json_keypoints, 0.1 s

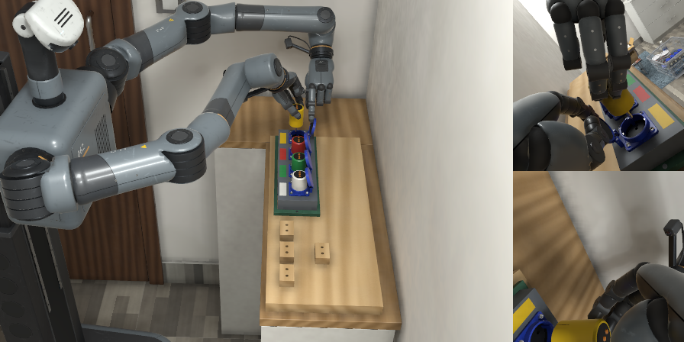R 533 368 164, 51 6 -86, -13 99 -1, 28, tips 16 24 123, 26 70 125, 6 68 125, -13 42 57. L 577 440 120, 2 -20 -98, -16 97 -20, 0, tips 35 -77 95, 30 -110 120, 6 -40 64, -13 -38 59. Base. Camera 647 -1120 1175, -11 77 -63, 99 15 1
{"right": {"points": [472.5, 360.6, 267.5, 536.3, 343.9, 164.4, 529.9, 391.3, 163.9], "thumb": [16.2, 24.3, 123.1], "index": [25.6, 69.6, 124.7], "middle": [5.6, 67.7, 124.6], "ring": [-13.5, 42.0, 56.8]}, "left": {"points": [574.5, 464.1, 237.2, 575.4, 449.3, 117.7, 578.5, 430.0, 121.8], "thumb": [35.1, -77.4, 94.7], "index": [29.6, -110.4, 120.4], "middle": [5.6, -40.2, 64.4], "ring": [-13.0, -37.7, 59.4]}, "base": [0.0, 0.0, 0.000]}

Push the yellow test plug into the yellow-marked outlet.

{"right": {"points": [478.8, 361.7, 248.7, 541.3, 353.0, 145.4, 536.9, 386.0, 145.3], "thumb": [21.5, 62.0, 107.3], "index": [23.6, 48.3, 118.2], "middle": [5.6, 47.9, 116.2], "ring": [-13.3, 41.7, 57.0]}, "left": {"points": [575.4, 463.2, 237.3, 576.1, 448.6, 117.7, 579.3, 429.3, 121.8], "thumb": [35.7, -77.4, 94.9], "index": [29.6, -109.7, 121.0], "middle": [5.6, -40.2, 65.1], "ring": [-12.5, -37.7, 60.0]}}
